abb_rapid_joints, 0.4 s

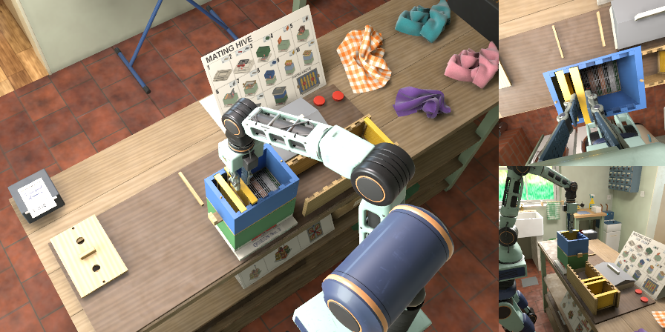R joints 10 9 27 105 -4 66 17, 437 101 1139, -1 0 -100, 1 -100 0, 17. Torso joints 405. Base. Camera -152 502 2403, 42 -30 -86, -56 -83 2
MoveAbsJ [10.2,9.4,26.6,105.5,-4.2,66.5,17.1], vmax, fine, tool0;
g_MoveTo 17.0;
Set_torso [404.6];
Set_base [0.0,0.0,0.0];

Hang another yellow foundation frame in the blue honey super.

MoveAbsJ [10.1,10.0,26.4,106.8,-4.5,64.6,17.2], vmax, fine, tool0;
g_MoveTo 0.0;
Set_base [-0.1,0.0,0.0];
